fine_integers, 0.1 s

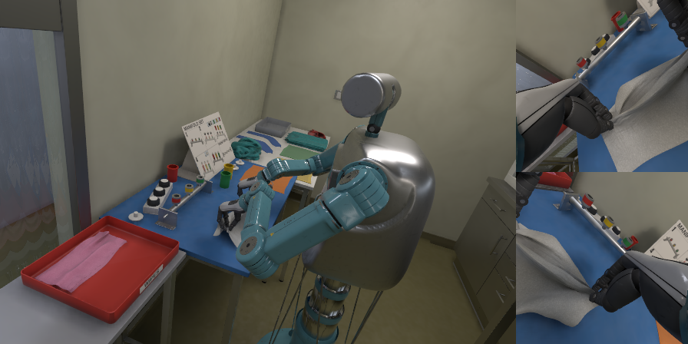R 440 -170 55, 3 0 -100, 100 1 3, 0, tips 16 29 123, 21 44 123, 3 44 124. L 434 23 51, 3 0 -100, -100 -1 -3, 0, tips 14 -31 124, 21 -45 124, 3 -45 124. Base. Camera 138 918 724, 21 -88 -41, -94 -31 17
44013,-17046,5478,21946,22145,368,2,1636,2914,12340,2079,4417,12348,314,4415,12363,43362,2309,5087,-22147,21953,-403,0,1448,-3078,12380,2125,-4503,12384,288,-4483,12417,0,0,0

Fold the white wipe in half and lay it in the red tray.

44018,-17040,6014,21951,22156,350,0,1917,5903,11136,1792,2602,11380,556,3638,11875,43369,2327,5656,-22147,21940,-391,0,1833,-6263,11058,1756,-2569,11305,562,-3650,11906,2,9,0
